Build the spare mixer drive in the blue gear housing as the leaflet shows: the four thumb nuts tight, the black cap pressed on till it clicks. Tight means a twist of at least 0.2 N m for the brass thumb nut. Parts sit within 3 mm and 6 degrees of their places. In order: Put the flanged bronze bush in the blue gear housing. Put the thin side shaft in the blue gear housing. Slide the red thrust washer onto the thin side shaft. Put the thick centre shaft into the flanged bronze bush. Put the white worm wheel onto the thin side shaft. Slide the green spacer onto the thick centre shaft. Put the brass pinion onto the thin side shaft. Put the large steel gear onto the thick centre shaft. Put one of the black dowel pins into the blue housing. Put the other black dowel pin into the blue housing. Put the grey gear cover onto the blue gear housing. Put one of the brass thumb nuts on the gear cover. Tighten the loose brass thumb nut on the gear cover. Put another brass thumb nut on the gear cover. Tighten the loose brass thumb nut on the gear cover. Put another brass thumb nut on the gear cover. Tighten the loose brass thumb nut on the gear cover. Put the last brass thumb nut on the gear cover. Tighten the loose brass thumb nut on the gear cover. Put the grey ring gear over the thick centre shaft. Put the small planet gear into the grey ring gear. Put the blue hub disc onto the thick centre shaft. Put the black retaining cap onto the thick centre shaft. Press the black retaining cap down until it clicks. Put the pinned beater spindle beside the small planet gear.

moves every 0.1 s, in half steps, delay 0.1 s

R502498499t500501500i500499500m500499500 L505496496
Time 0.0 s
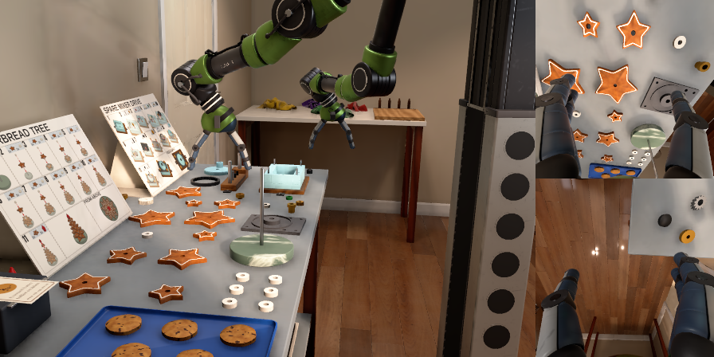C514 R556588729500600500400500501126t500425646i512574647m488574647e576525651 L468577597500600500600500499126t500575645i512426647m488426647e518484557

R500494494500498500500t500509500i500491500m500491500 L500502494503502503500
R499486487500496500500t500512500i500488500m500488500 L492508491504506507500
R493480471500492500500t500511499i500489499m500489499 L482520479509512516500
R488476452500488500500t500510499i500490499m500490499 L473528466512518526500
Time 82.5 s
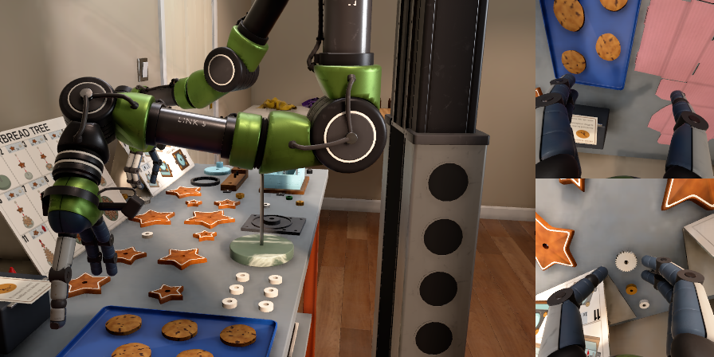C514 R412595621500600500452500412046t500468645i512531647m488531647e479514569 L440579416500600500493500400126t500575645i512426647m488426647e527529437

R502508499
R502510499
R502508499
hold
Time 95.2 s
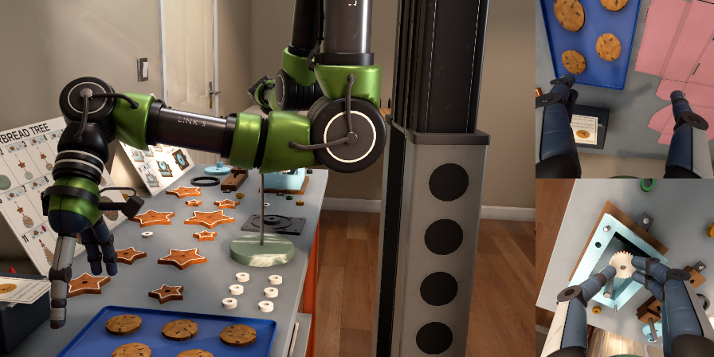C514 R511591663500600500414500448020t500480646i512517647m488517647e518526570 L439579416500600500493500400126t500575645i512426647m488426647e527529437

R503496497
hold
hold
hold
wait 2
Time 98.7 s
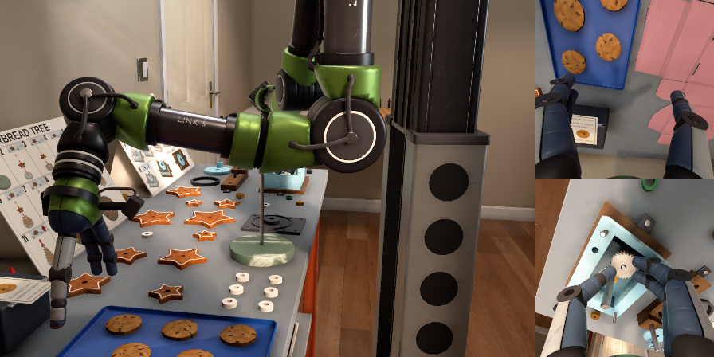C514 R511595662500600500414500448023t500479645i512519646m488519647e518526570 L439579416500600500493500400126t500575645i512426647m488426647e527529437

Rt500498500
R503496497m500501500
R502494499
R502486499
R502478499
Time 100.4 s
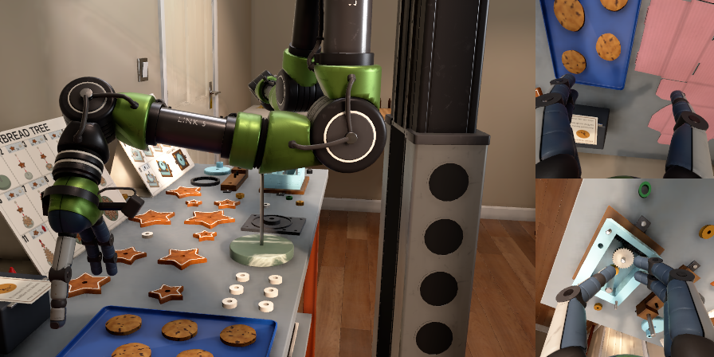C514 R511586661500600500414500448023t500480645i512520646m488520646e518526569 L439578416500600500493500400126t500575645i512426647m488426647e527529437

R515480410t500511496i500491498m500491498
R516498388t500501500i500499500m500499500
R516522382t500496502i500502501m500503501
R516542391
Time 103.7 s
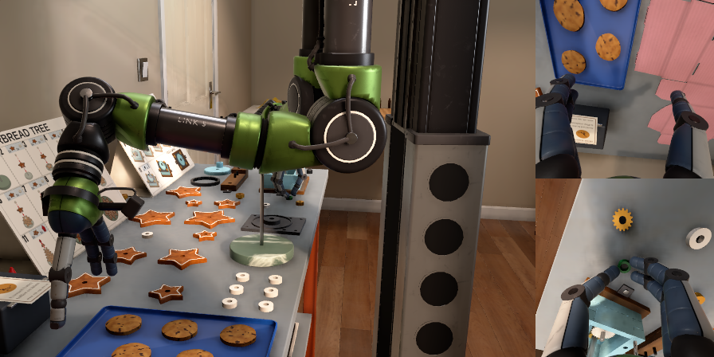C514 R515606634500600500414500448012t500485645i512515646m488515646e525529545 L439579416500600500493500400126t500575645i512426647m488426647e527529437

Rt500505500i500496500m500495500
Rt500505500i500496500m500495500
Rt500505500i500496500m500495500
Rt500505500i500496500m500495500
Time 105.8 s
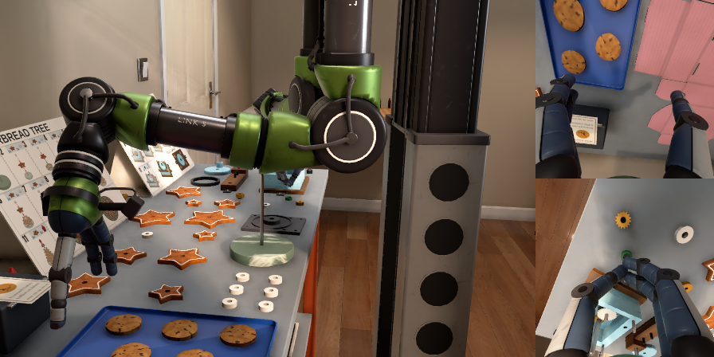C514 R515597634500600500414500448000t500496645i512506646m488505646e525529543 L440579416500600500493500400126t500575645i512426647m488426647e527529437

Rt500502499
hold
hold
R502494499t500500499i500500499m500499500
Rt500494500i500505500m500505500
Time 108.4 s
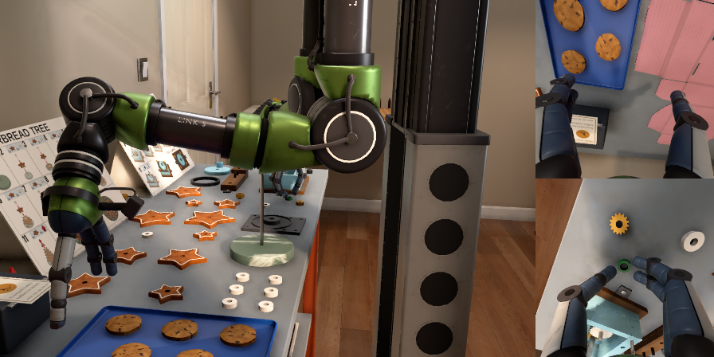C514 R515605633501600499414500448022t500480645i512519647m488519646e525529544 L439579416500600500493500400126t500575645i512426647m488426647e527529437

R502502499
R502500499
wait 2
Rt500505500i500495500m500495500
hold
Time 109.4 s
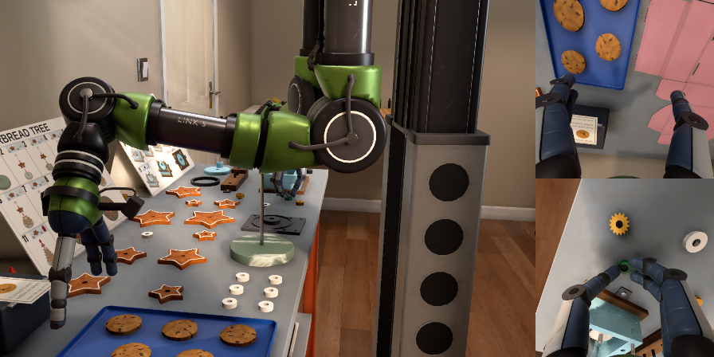C514 R515606633501600500414500448010t500486645i512513647m488514647e525529544 L439579416500600500493500400126t500575645i512426647m488426647e527529437

Rt500505500i500495500m500495500
Rt500505500i500495500m500495500
Rt500504500i500495500m500495500
R502498499t500502499i500498499m500498499
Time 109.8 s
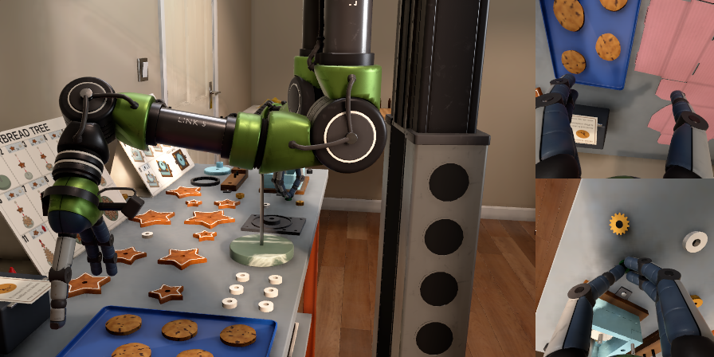C514 R515606633501600500414500448000t500492646i512508647m488508647e525529544 L439579416500600500493500400126t500575645i512426647m488426647e527529437

R502494499t500505497i500496497m500496497
R502490499
R503484500i500496498m500496498
R503478500
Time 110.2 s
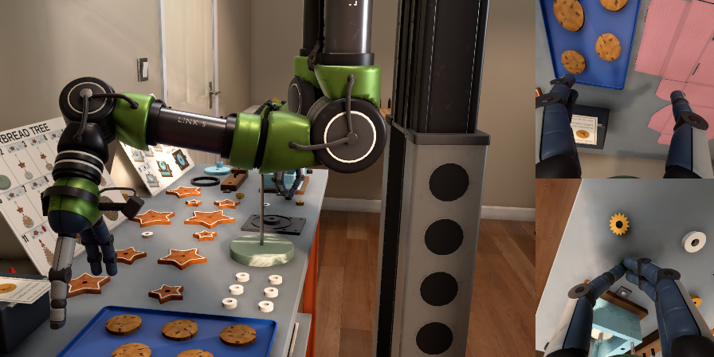C514 R515605632501600500414500448000t500491646i512507647m488508646e525529544 L439579416500600500493500400126t500575645i512426647m488426647e527529437

R502474499
R502468499
R502466499
R502468499
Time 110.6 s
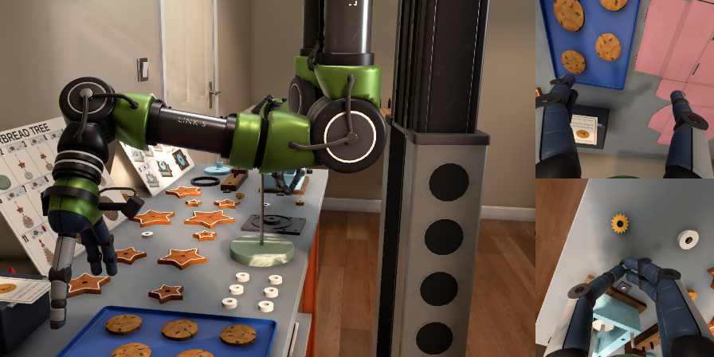C514 R515601633501600500414500448000t500492645i512508647m488508647e525529543 L439579416500600500493500400126t500575645i512426647m488426647e527529437

R502472499
R502480499
R502486499
hold
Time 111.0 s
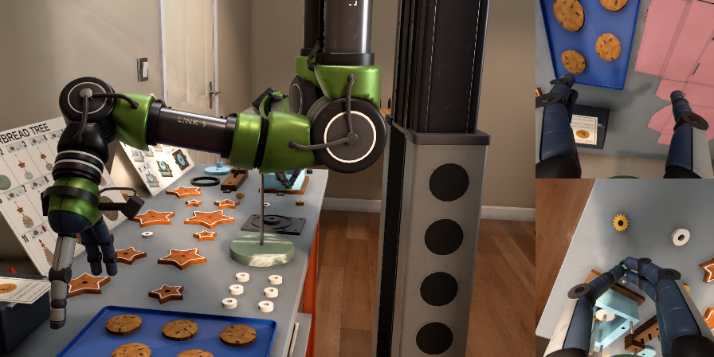C514 R515597633501600500414500448000t500492645i512508647m488508647e526529542 L440579416500600500493500400126t500575645i512426647m488426647e527529437

hold
hold
hold
R501488502
R501474504
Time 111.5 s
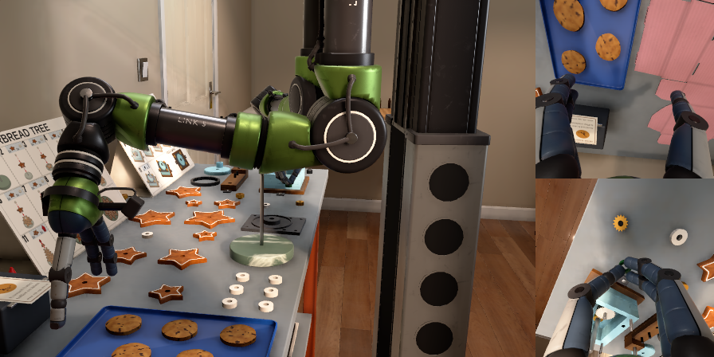C514 R515596632501600500414500448000t500492645i512508647m488508647e526529542 L439579416500600500493500400126t500575645i512426647m488426647e527529437

R502454517
R502440533
R500430561
R500430588
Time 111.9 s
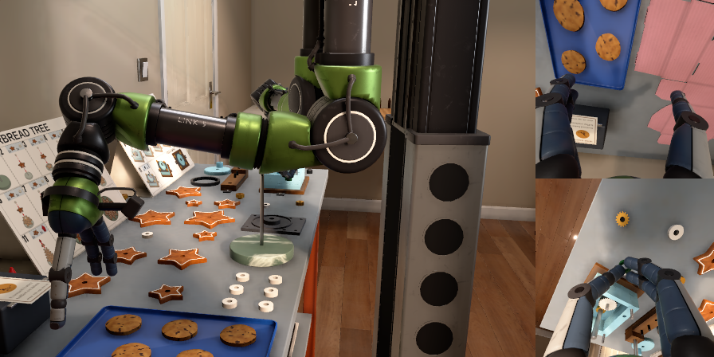C514 R515590635501600500414500448000t500492645i512508647m488508647e525529544 L440579416500600500493500400126t500575645i512426647m488426647e527529437

R500436612
R499446626
R498460629
R498474622
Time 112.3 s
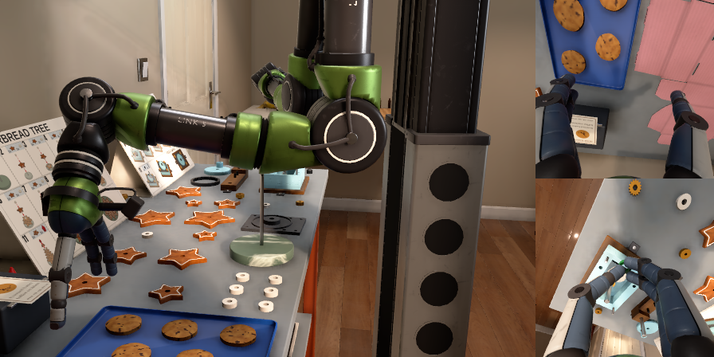C514 R514580651500600499414500448000t500492645i512508647m488508647e521528559 L439579416500600500493500400126t500575645i512426647m488426647e527529437

R499490602
R501504577
R501514547
R501518520
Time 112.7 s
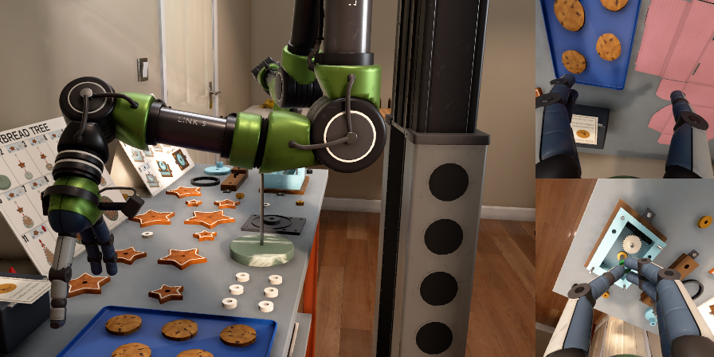C514 R513578669501600499414500448000t500492645i512508647m488508647e517524576 L439578416500600500493500400126t500575645i512426647m488426647e527529437

R502516506
R502510499
hold
hold
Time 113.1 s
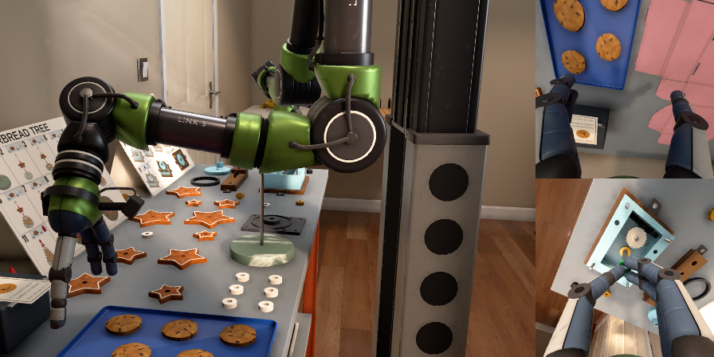C514 R513580672501600499414500448000t500492645i512508647m488508647e517523579 L439579416500600500493500400126t500575645i512426647m488426647e527529437

hold
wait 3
R503502497
R502504499501500502500
R502506499
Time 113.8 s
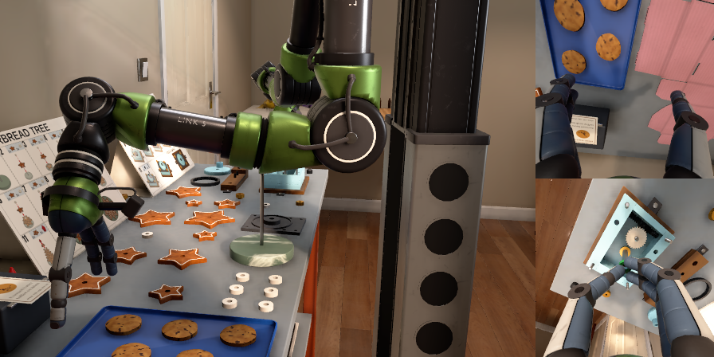C514 R513581672501600500414500448000t500492645i512508647m488508647e517523579 L439579416500600500493500400126t500575645i512426647m488426647e527529437

R502506499
R503506497
R503504497
R503504497
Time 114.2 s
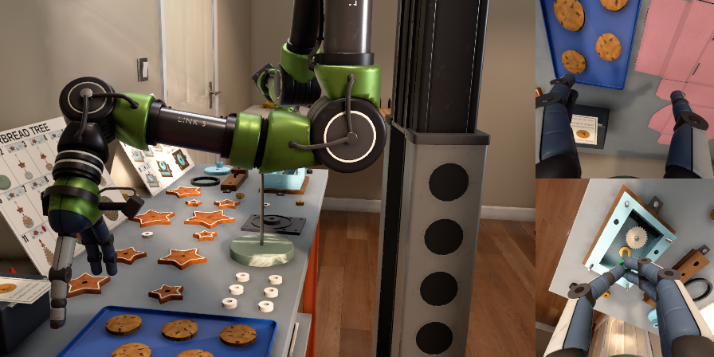C514 R513582672500600500414500448000t500492645i512508647m488508647e517523578 L439578416500600500493500400126t500575645i512426647m488426647e527529437

hold
hold
hold
hold
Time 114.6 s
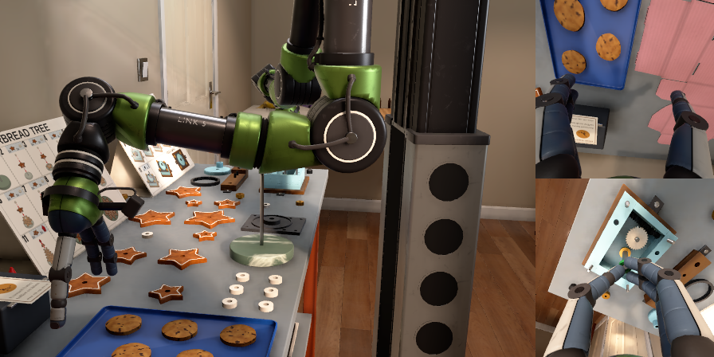C514 R513583672500600500414500448000t500492645i512508647m488508647e517523578 L439579416500600500493500400126t500575645i512426647m488426647e527529437

R502504499
R502508499
R502510499
R502508499
R503506497
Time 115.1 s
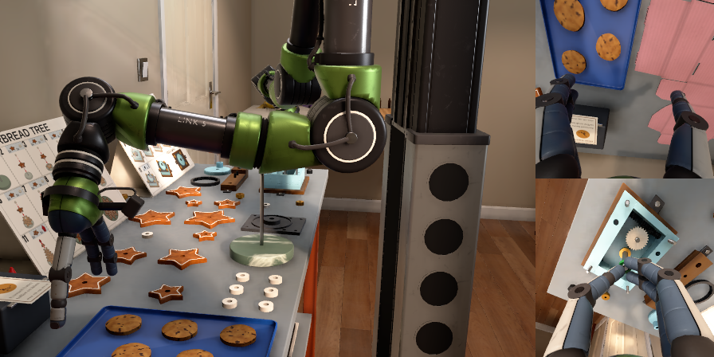C514 R513584672500600500414500448000t500492645i512508647m488508647e517523578 L439579416500600500493500400126t500575645i512426647m488426647e527529437

hold
R503502497
hold
hold
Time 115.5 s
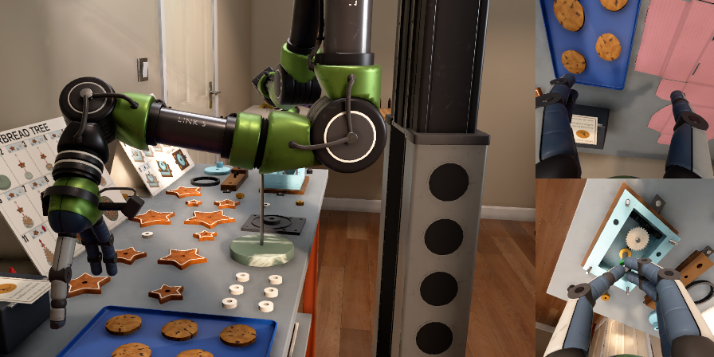C514 R513585672500600500414500448000t500492645i512508647m488509647e517523578 L440579416500600500493500400126t500575645i512426647m488426647e527529437

Rt500504498i500497498m500497498
Rt500499499i500501499m500501499
Rt500494500i500505500m500505500
Rt500492501i500507500m500506500
Rt500493501
hold
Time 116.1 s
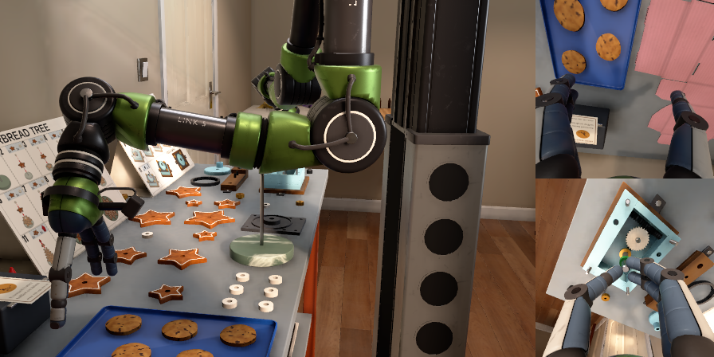C514 R513585672500600500414500448008t500487645i512512646m488512646e517523579 L439579416500600500493500400126t500575645i512426647m488426647e527529437

R503496497t500499500
R503492497
R502486499
R502478499
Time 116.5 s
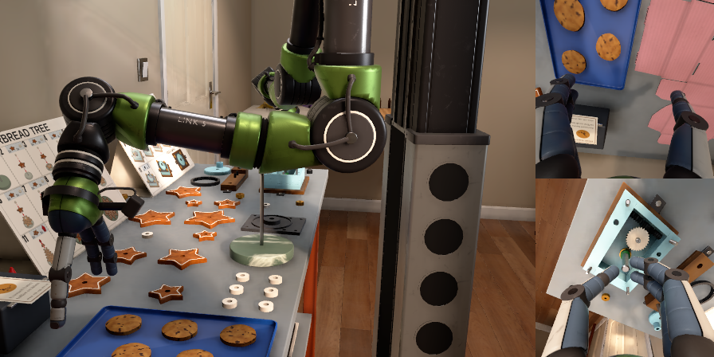C514 R513585672500600500414500448014t500484645i512515646m488515646e517523578 L439578416500600500493500400126t500575645i512426647m488426647e527529437

R502472499
R502470499
R503474497
R503480497
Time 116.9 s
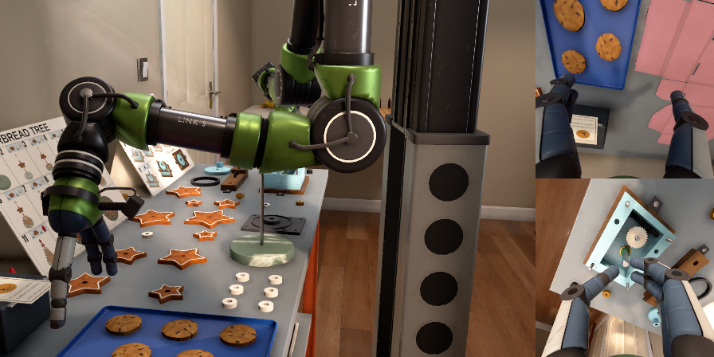C514 R513581672500600500414500448014t500484645i512515646m488515646e517523578 L439578416500600500493500400126t500575645i512426647m488426647e527529437

R503486497
hold
R502496499
hold
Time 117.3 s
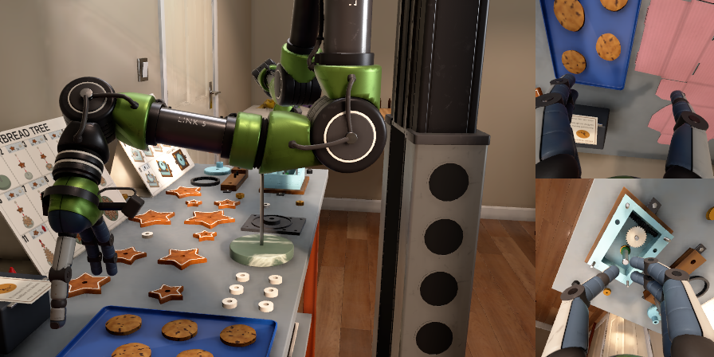C514 R513579672500600500414500448014t500484645i512515646m488515646e517523578 L439578416500600500493500400126t500575645i512426647m488426647e527529437

hold
R504492489t500496500i500504500m500504500
R506486476
R510484454
R513488430
R518496405
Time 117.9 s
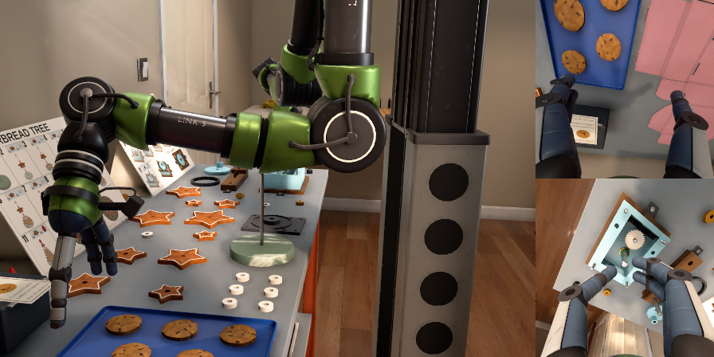C514 R514577669500600500414500448021t500480645i512519646m488518646e518524575 L439578416500600500493500400126t500575645i512426647m488426647e527529437

R522502385
R524510370
R525518361
R525528359
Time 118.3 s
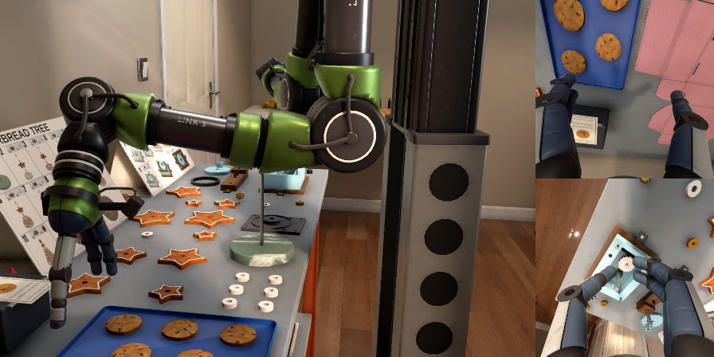C514 R516577655500600500414500448022t500480645i512519646m488519646e521528559 L439579416500600500493500400126t500575645i512426647m488426647e527529437

R525540361
R524550375
R521560394
R516564425
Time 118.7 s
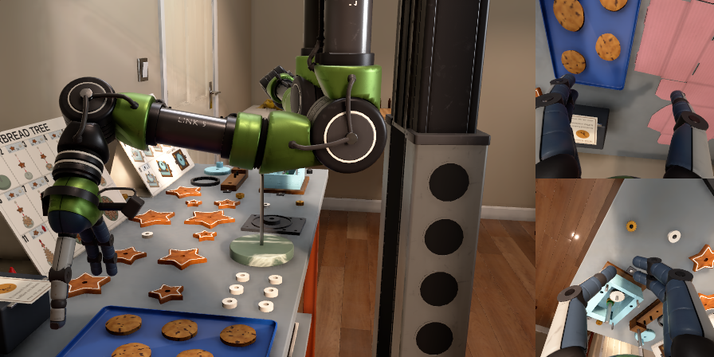C514 R521583630500600500414500448022t500480645i512519646m488519646e527528537 L440579416500600500493500400126t500575645i512426647m488426647e527529437

R510562451
R506552476
R502540490
R502526496
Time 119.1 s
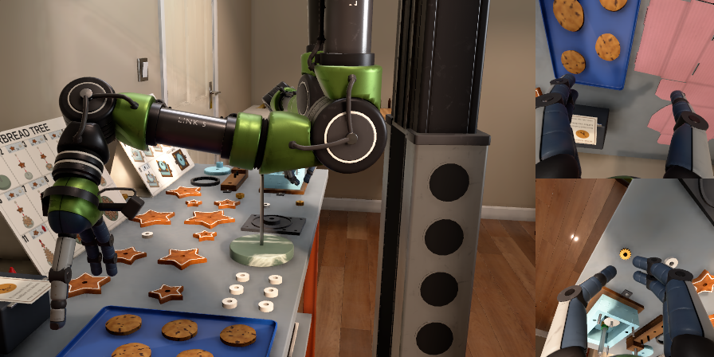C514 R522593620500600500414500448022t500480645i512519646m488519646e529527528 L440579416500600500493500400126t500575645i512426647m488426647e527529437

R502514499
hold
hold
hold
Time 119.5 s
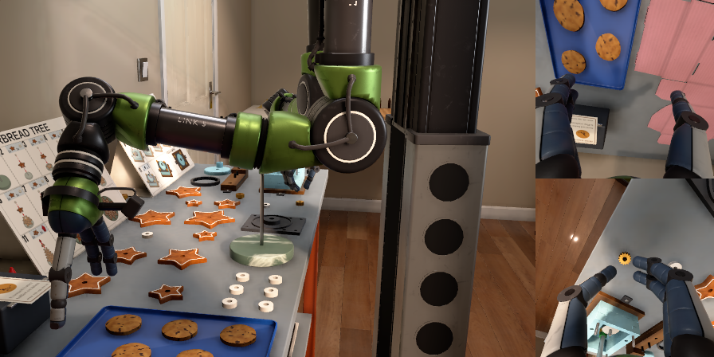C514 R522597620500600500414500448022t500480645i512519646m488519646e529527529 L440579416500600500493500400126t500575645i512426647m488426647e527529437

hold
hold
R500500500
R500502500
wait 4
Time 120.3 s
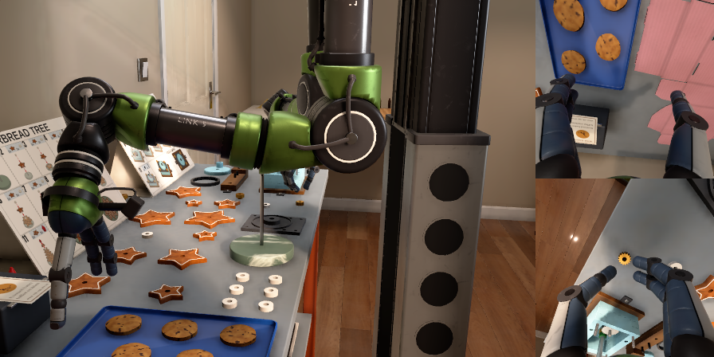C514 R522597620500600500414500448022t500480645i512519646m488519646e529527529 L440579416500600500493500400126t500575645i512426647m488426647e527529437

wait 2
R503508500
R501518502
R501530502
R501538502
R501536502
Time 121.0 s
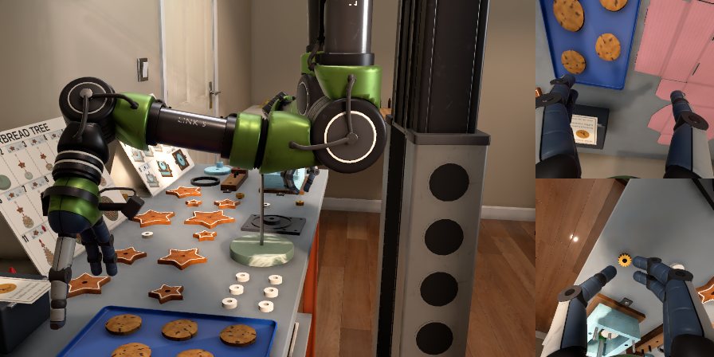C514 R522599620500600500414500448022t500480645i512519646m488519646e529527529 L440579416500600500493500400126t500575645i512426647m488426647e527529437

R503530500
R503520500
hold
hold
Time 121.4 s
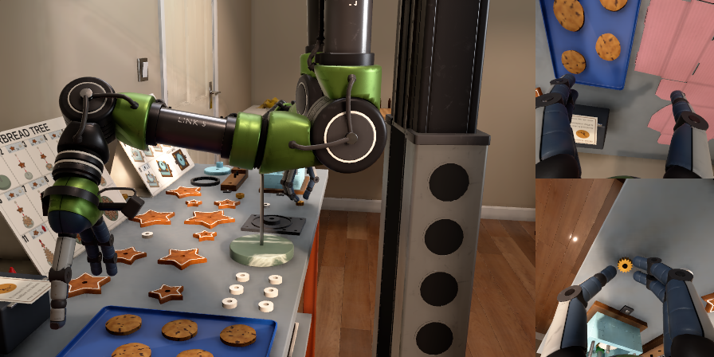C514 R522605620500600500414500448022t500480645i512519646m488519646e528527531 L440579416500600500493500400126t500575645i512426647m488426647e527529437

R502502499
hold
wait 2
Rt500504500i500496500m500497500
Rt500505500m500496500
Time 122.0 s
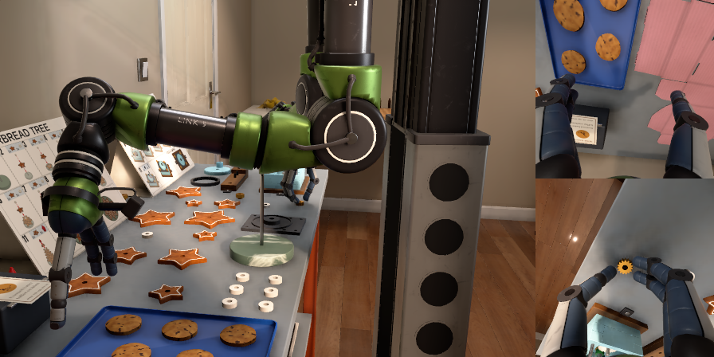C514 R522605620500600500414500448022t500480645i512519646m488519646e528527531 L440579416500600500493500400126t500575645i512426647m488426647e527529437

Rt500505500i500496500m500496500
Rt500505500i500495500m500496500
Rt500505500m500496500
Rt500505500i500495500m500496500
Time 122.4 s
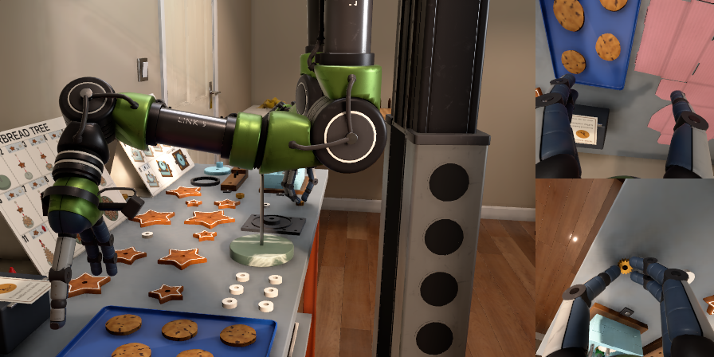C514 R522605620500600500414500448012t500486645i512515646m488515646e528527531 L440579416500600500493500400126t500575645i512426647m488426647e527529437

Rt500505500i500495500m500496500
Rt500505500i500495500m500496500
Rt500505500i500500499m500496500
Rt500501500i500499500m500499500
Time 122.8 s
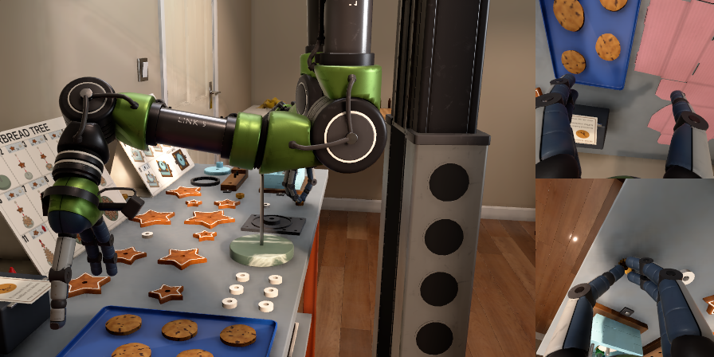C514 R522605620500600500414500448002t500491646i512510647m488510647e528527531 L440579416500600500493500400126t500575645i512426647m488426647e527529437

Rt500504498i500496499m500497499
Rt500505497i500494498m500496498
Ri500495498
R502498499
hold
R503492500
R503486500
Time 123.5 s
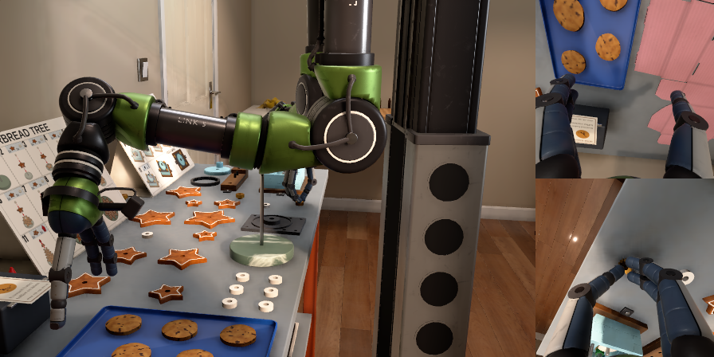C514 R522605620500600500414500448002t500491646i512510647m488510647e528527531 L440579416500600500493500400126t500575645i512426647m488426647e527529437

R503480500
R502476499
R500470500
R500468500
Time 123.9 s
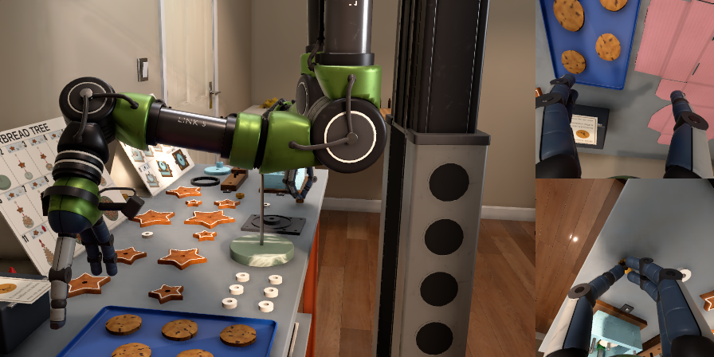C514 R523603620500600500414500448002t500491646i512510647m488510647e529527530 L440579416500600500493500400126t500575645i512426647m488426647e527529437

R500468500
R503470500
R501476502
R503482500
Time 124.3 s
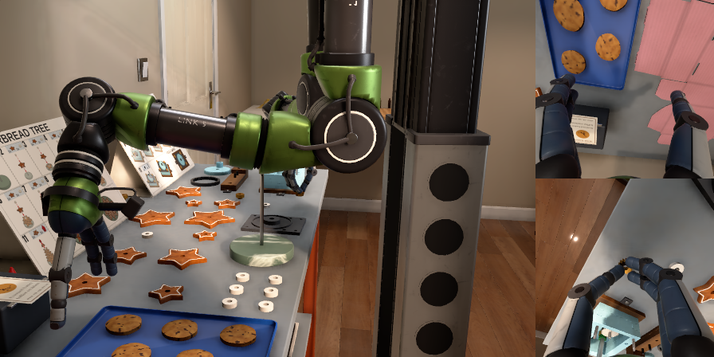C514 R522598620500600500414500448001t500491646i512510647m488511647e529527529 L440579416500600500493500400126t500575645i512426647m488426647e527529437

hold
R502494499
hold
hold
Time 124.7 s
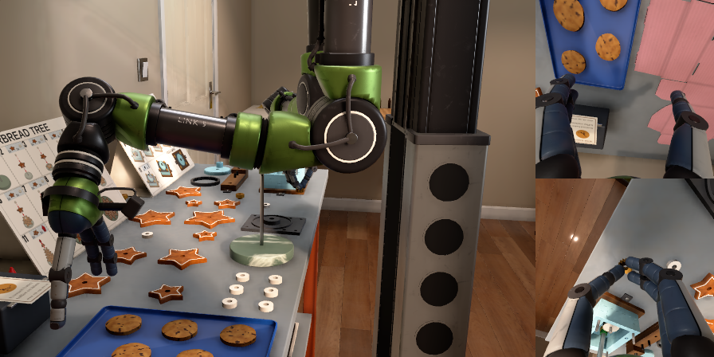C514 R522595620500600500414500448001t500491646i512510647m488511647e529527529 L440579416500600500493500400126t500575645i512426647m488426647e527529437

hold
R501488504
R499478511
R494468532
R488462553
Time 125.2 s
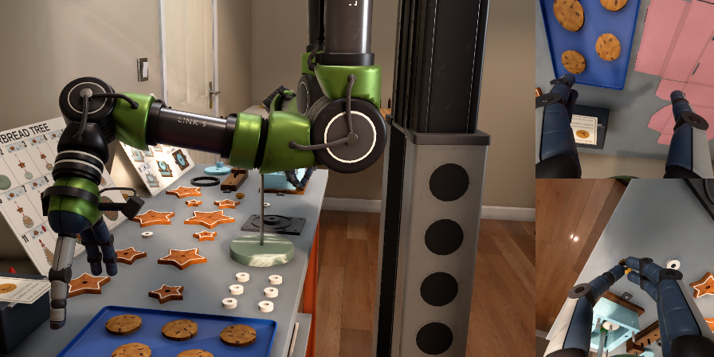C514 R522594621500600500414500448001t500491646i512510647m488511647e529527529 L440579416500600500493500400126t500575645i512426647m488426647e527529437

R482462582
R476466603
R472472623
R469478631
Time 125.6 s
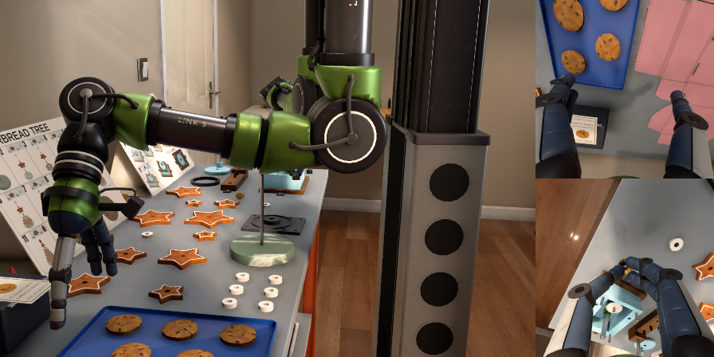C514 R519588632500600500414500448001t500491646i512510647m488511647e526528540 L440579416500600500493500400126t500575645i512426647m488426647e527529437

R470486630
R472494620
R478504596
R484512573
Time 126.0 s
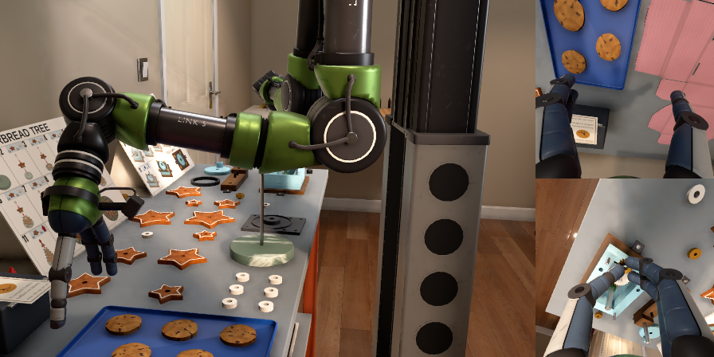C514 R514586653500600500414500448001t500491646i512510647m488511647e521528560 L439578416500600500493500400126t500575645i512426647m488426647e527529437

R492518542
R496520520
R500518506
hold
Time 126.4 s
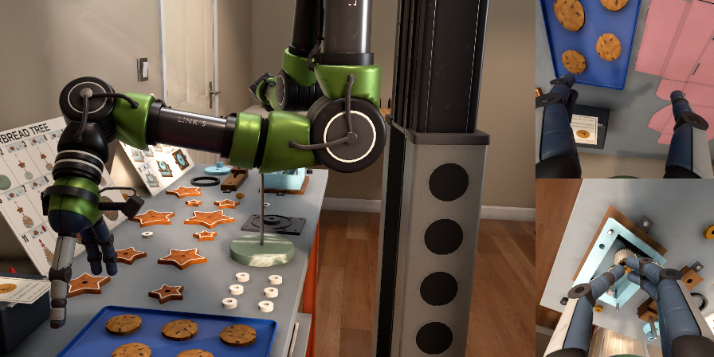C514 R512589662500600500414500449001t500491646i512510647m488511647e518526570 L439578416500600500493500400126t500575645i512426647m488426647e527529437

hold
hold
R503500497
hold
hold
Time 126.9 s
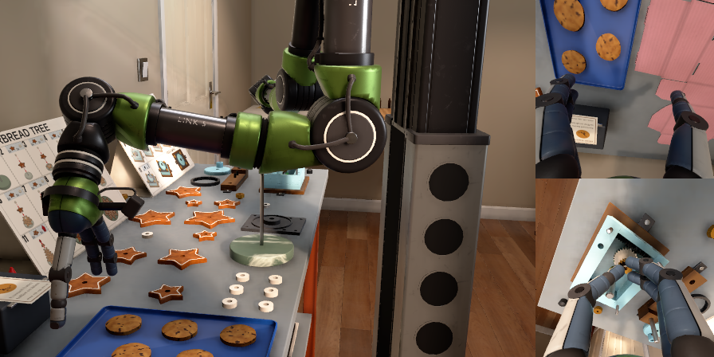C514 R512591663500600500414500448001t500491646i512510647m488511647e518526570 L439579416500600500493500400126t500575645i512426647m488426647e527529437

hold
R502498499
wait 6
R502500496
R502502496
R502504496
R503504497
